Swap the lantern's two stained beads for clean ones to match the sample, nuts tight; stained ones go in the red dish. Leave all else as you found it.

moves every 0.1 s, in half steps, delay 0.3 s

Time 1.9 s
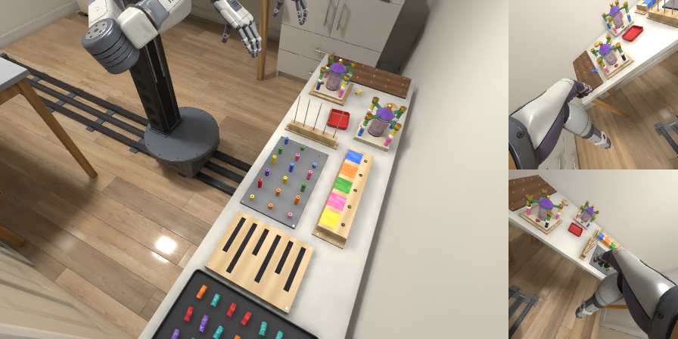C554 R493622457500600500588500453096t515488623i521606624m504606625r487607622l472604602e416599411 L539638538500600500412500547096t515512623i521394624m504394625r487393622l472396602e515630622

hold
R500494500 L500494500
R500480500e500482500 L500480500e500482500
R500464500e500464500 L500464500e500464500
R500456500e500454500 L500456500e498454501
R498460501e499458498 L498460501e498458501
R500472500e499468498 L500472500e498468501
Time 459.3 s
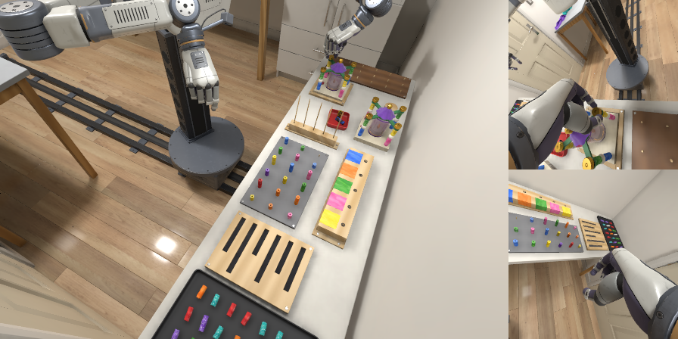C554 R473631401500600500537500407018t515524625i515569626m506543574r490540566l478539560e384583397 L580654499500600499600500491007t517469624i516439625m507455563r490457556l478458551e578586564

L500500497504578499500
L500498497502550499500
L499500498502522499500e500494487
hold
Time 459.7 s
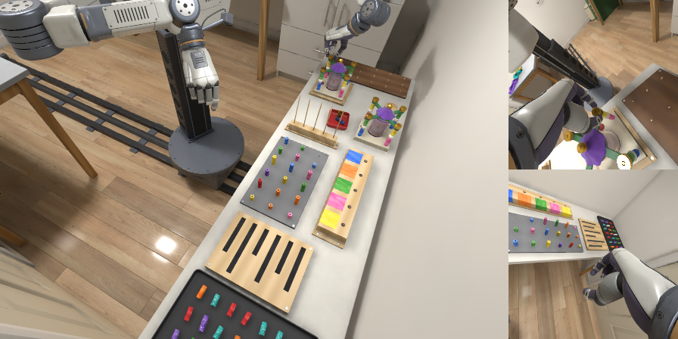C554 R473631401500600500537500407018t515524625i515569626m506543574r490540566l478539560e384583397 L580654499500600499570499429006t516468624i516438625m507455563r490457556l478458551e580584553

hold
L500498497502494499500t499487496i502515495
L502498499502486499500t500494498i501507498
L500498500502468499500t500501500i500499500
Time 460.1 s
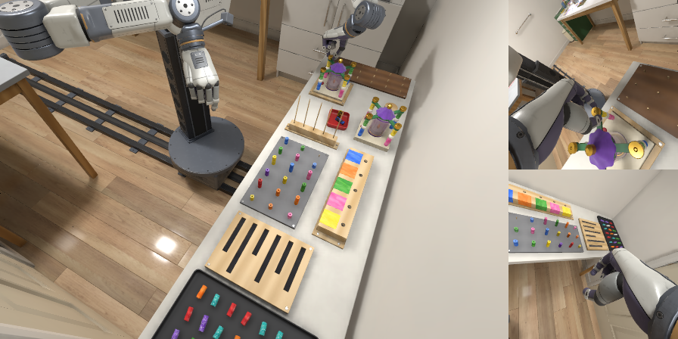C554 R473631401500600500537500407018t515524625i515569626m506543574r490540566l478539560e384583397 L580654499500600500558500419006t515468624i515438625m507455563r490457556l478458551e580583551

L499498498500448500500t500503500i500498500
L499496498500422500500t500503500i500497500e497504538
L500496500500400500500
L501496502500388500500
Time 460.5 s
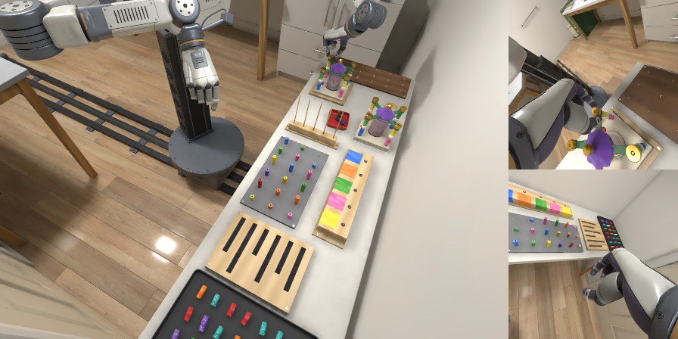C554 R473631401500600500537500407018t515524625i515569626m506543574r490540566l478539560e384583397 L580654499500600500571500429009t515470624i515436625m507455563r490457556l478458551e580584554

L501496502500386500500t500501500i500499500m500500502r500501501l500501501e482508588
L500498503500384500500t500502500i500499500m500501506r500500503
L498498501500386500500i500499500m500502507r500502506l501502505
L498498501500388500500t500502501m499501507r500501504l501501504
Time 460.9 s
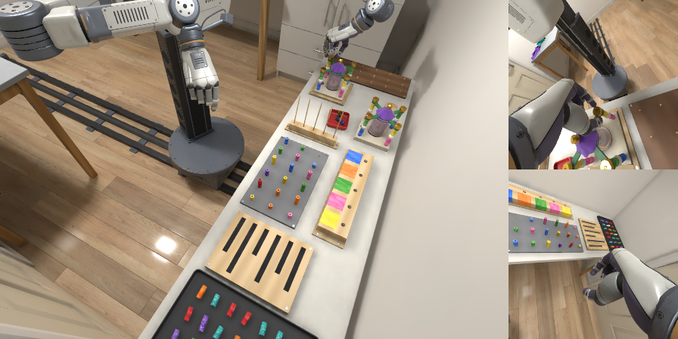C554 R473631401501600500537500407018t515524625i515569626m506543574r490540566l478539560e384583397 L581654498500600500600500493012t515472624i515434625m507455563r490457556l478458551e577586568

L501498502499388498500m499500505
L500500500497392500500m500500502r500502504l500500502
L498500501497398500500m500500502
L498500501499406498500i499500500m500500502l500500502
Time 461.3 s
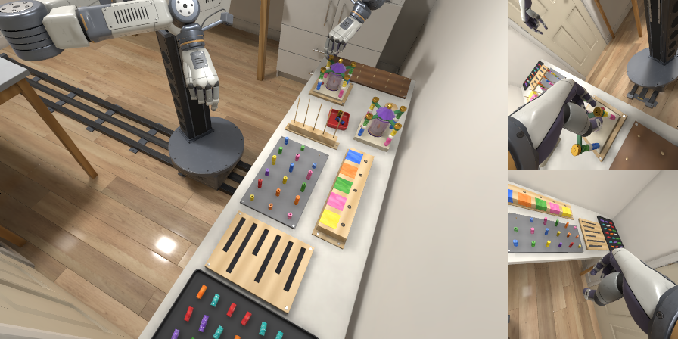C554 R473631401501600500537500407018t515524625i515569626m506543574r490540566l478539560e384583397 L581653499500600501573499568014t515474624i515433625m506457571r490458561l479460555e570589588

L497500500500416500500r500500502l500500502
L497500500500422500500e477510528
L500500500500422500500
L502498499500420500500l501500501
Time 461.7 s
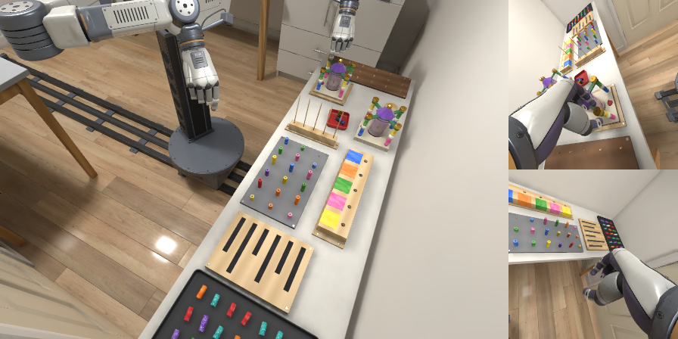C554 R473631401501600500537500407018t515524625i515569626m506543574r490540566l478539560e384583397 L581653499501600500510499600014t515474625i515432625m506457573r490460565l478460557e561592600

L500500500500420500500
L500500497499416498500
L500500497499412498500
L502500499500404500500
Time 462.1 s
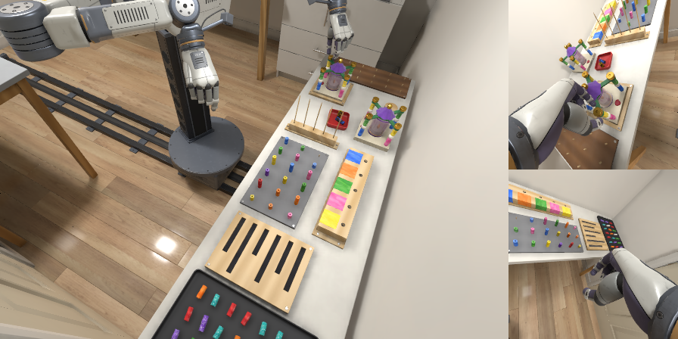C554 R473631401501600500537500407018t515524625i515569626m506543574r490540566l478539560e384583397 L580653499500600501455499589015t515474625i515432625m506457574r490460566l479460559e560593602

Re498500501 L502502499500394500500e557474407
L502502499500388500500
L504502499502384499500
L500506500503386500500e543478373
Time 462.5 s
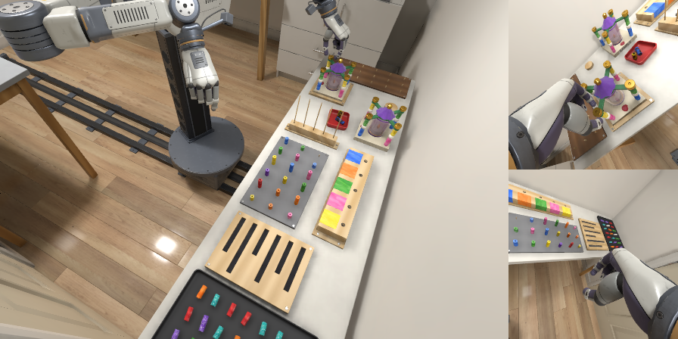C554 R473631401500600500537500407018t515524625i515569626m506543574r490540566l478539560e384583397 L580653499499600500410500544015t515474625i515432625m506457574r490460566l479460559e569590589

L500504500503384500500
L500500500503394500500
L498504501504414502500
L500502500501440502500
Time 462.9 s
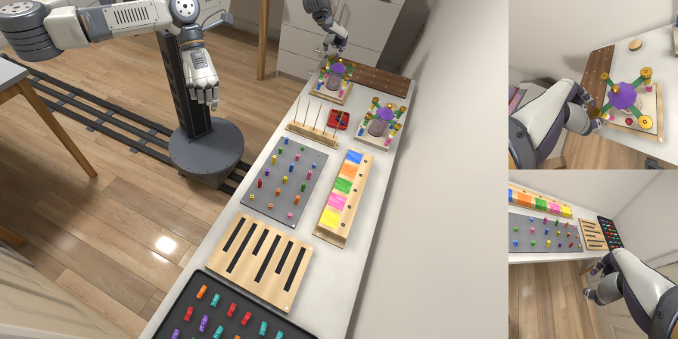C554 R473631401500600500537500407018t515524625i515569626m506543574r490540566l478539560e384583397 L581654499500600499407500464015t515474625i515432625m506457574r490460566l479460559e578585565

L500500500501470502500e502496483
hold
L500500500
hold
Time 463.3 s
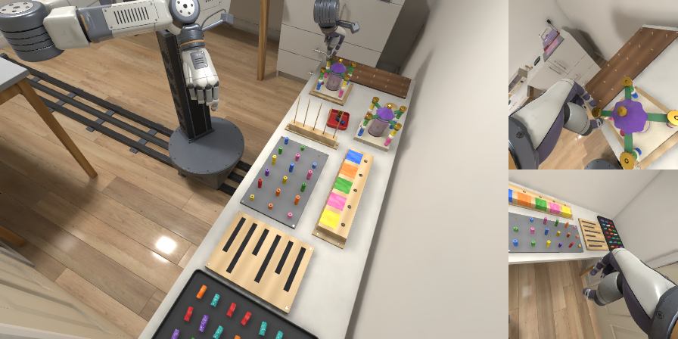C554 R473631401500600500537500407018t515524625i515569626m506543574r490540566l478539560e384583397 L581654499500600500439500421015t515474625i515432625m506457574r490460566l479460559e579586556

hold
hold
Lt500494500i500505500
hold
Lt500494500i500505500
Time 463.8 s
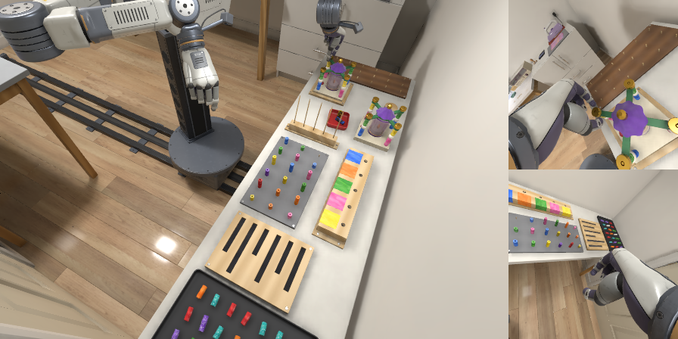C554 R473631401500600500537500407018t515524625i515569626m506543574r490540566l478539560e384584397 L581654499500600500440500420015t515474625i515432625m506457574r490460566l479460559e579586556

Lt500498499
Lt501492498i501508498m500500499r500499499l500500499
Lt501486495i502514495m500500497r500500497l500500497
Lt502483494i503517494
Lm500500497r500500497
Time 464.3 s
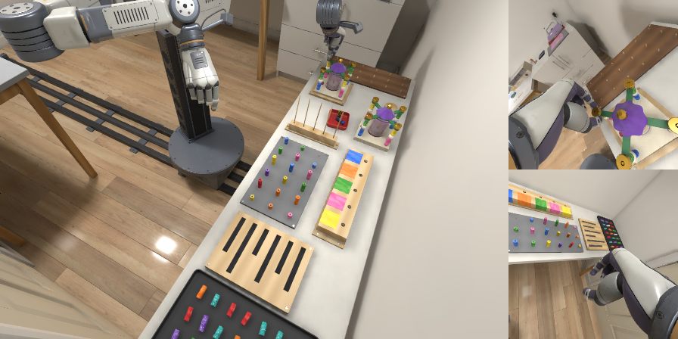C554 R473631401500600500537500407018t515524625i515569626m506543574r490540566l478539560e384584397 L580654499500600500440500420007t515469624i515437626m506457573r490460566l479460559e579586556

L500500500499512498500t502483495m500500497r500500497l501499498
L500498500499532498500m500500497r500500497l501499498
L500498500500558500500t501483495m500500497r500500497l500499498
L500500500500584500500t500488497i502511497m500500497r500500497l500500498
L501500502500600500500t499493498i501507498m500500497l500500498e483500582
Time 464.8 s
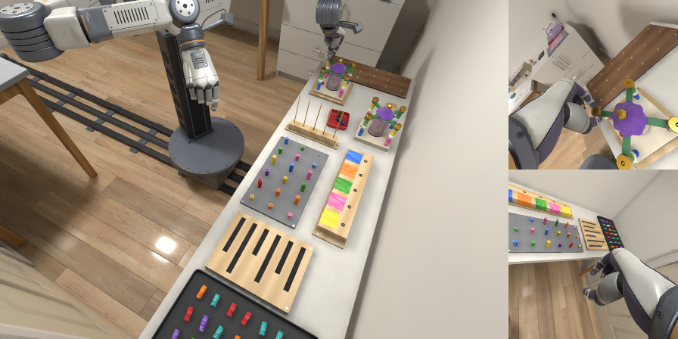C554 R473631401500600500537500407018t515524625i515569626m506543574r490540566l478539560e384584397 L581654499500600500435500424006t515468624i516438625m506457569r490460562l479460555e579586557

L501500502500604500500t500492498i501508498m500500497r500499498l500499498
L500500500500606500500t500489497i501509497
L498500501500606500500t500487496i501511496m500499498r500499499l500499499
L498500501498604501500t500486496i502513496r499499499
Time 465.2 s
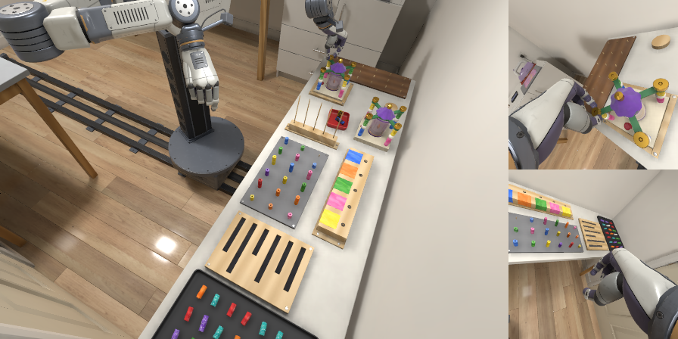C554 R473631401501600500537500407018t515524625i515569626m506543574r490540566l478539560e384583397 L580654499500600500403500475007t516469624i516438625m507457566r490460559l479459553e576586573

L501500502497600500500t500484495i502515495m500499499l500500499
L501500502497596500500t500483494i503516494m500499499r499499499
L501500502497586500500r500499499
L503500500498580501500t500484495e472512532
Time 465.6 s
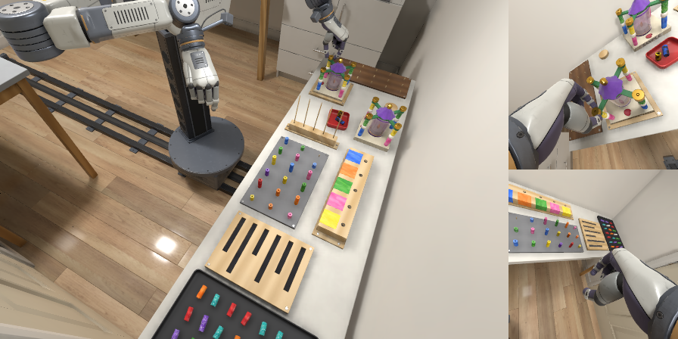C554 R473631401501600500537500407018t515524625i515569626m506543574r490540566l478539560e384583397 L580654499500600501417499556006t516468624i515438625m507456563r490459557l478458551e566591595

L503500500498578501500r500499499
L503498500498578501500
L503500500498576501500
L503500498498576501500
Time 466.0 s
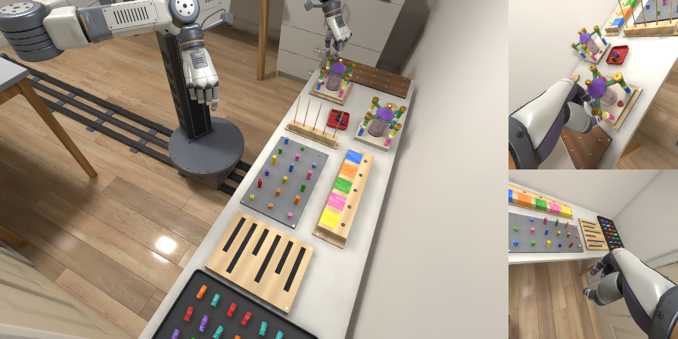C554 R473631401501600500537500407018t515524625i515569626m506543574r490540566l478539560e384584397 L580654499501600501457499590006t516468624i516438625m507455563r490458556l478458551e560593602

L502498499500580503500
L502498499501586502500
L503500498501596502500
L500500497500604503500
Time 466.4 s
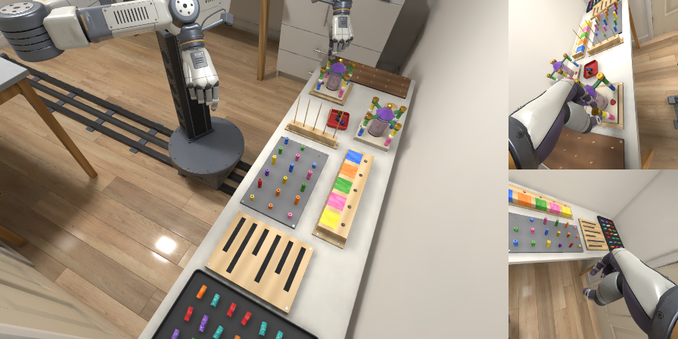C554 R473631401501600500537500407018t515524625i515569626m506543574r490540566l478539560e384583397 L580654499501600500511500599006t516468624i516438625m507455563r490457556l478458551e563592598

Re501500502 L500498497500604503500e545478412
L500498497501606502500
L500498497501606502500
L499500496501606502500
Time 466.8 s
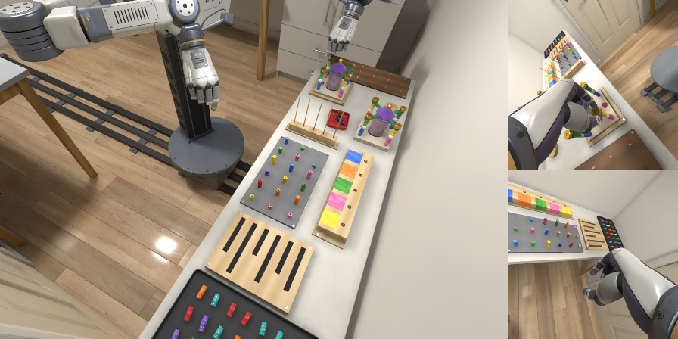C554 R473631401500600500537500407018t515524625i515569626m506543574r490540566l478539560e384583397 L580655499501600500572499569006t516468624i516438625m507455563r490457556l478458551e571589584

L499498496501606502500e523486409
L499498496503606500500
L499498496503606500500e511484423
L498498497503602500500
